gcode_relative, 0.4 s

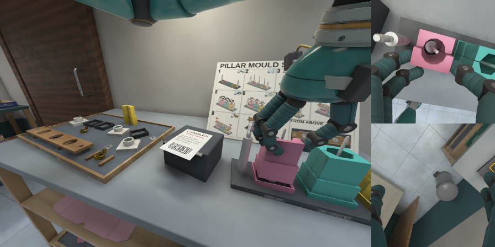R 331 -336 316, 0 0 -100, 42 91 0, 126, tips 0 -75 146, 12 74 147, -12 74 147. L 434 43 110, 26 10 -96, 53 -84 5, 37, tips 0 28 146, 12 -33 147, -12 -20 145. Base. Head 40 22. Camera 179 60 222, 71 60 -37, 64 -76 0

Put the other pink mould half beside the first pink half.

T2 G91 G1 X1.5 Y-0.1 Z-8.2 A0.4 B-0.3 C0.3 S22.0
